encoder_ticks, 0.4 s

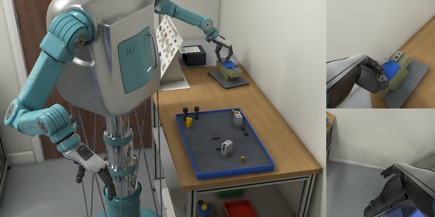R joints -22 29 46 124 53 -83 -15, 287 -483 1093, 0 0 -100, 100 0 0, 96, tips 15 -12 123, 21 106 124, 4 106 125. L joints -50 52 37 67 83 -27 -13, 143 740 960, -1 0 -100, -77 -64 1, 17, tips 16 -31 124, 24 -62 125, 6 -64 125. Torso joints 514. Base. Camera 910 -1150 1888, -44 73 -52, 86 51 -1
1794,2377,2570,3454,2649,1105,1877,96,15,-12,123,21,106,124,4,106,125,1478,2638,2466,2811,2998,1744,1902,17,16,-31,124,24,-62,125,6,-64,125,514,0,0,2048

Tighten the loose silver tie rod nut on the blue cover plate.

1795,2377,2569,3456,2647,1104,1879,96,15,-12,123,21,106,124,4,106,125,1688,2655,2501,2536,3249,1454,1215,2,16,-49,118,22,-54,122,6,-54,121,514,0,0,2048
